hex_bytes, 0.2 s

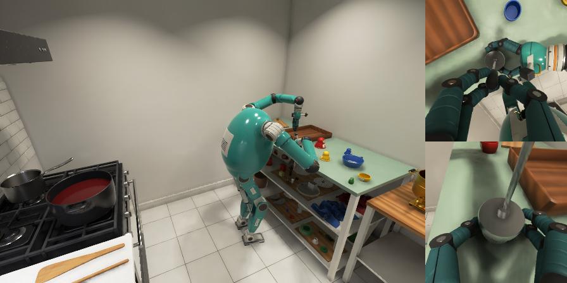R 669 769 1613, -10 53 84, 97 -13 19, 58, tips 0 -32 145, 12 48 147, -12 39 147. L 677 616 1611, 0 100 1, -15 1 -99, 2, tips 0 10 144, 12 -17 148, -12 -1 144. Base. Camera 795, -2 40 91, 100 4 0

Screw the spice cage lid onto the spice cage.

80C8047F98008008008168007D08048008348008008278028018007F7803805838F1880082C8068007D38058007D3806800800800
